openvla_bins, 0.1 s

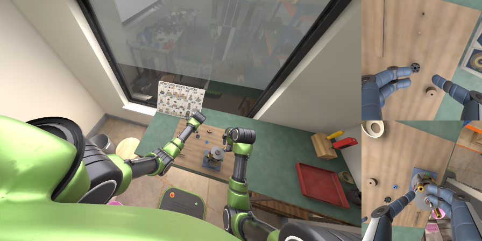R 281 161 757, 1 65 76, 5 76 -65, 24, tips 0 -21 145, 12 20 146, -12 20 146. L 122 62 977, 0 59 81, 17 -79 58, 35, tips 0 27 130, 12 -26 131, -12 -26 131. Base. Camera 947, 0 -57 -82

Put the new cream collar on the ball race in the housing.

122 128 122 127 115 109 49 128 128 128 128 128 128 128 128 128 128 128 128 128 128 128 71 128 128 128 128 128 128 128 128 128 128 128 128
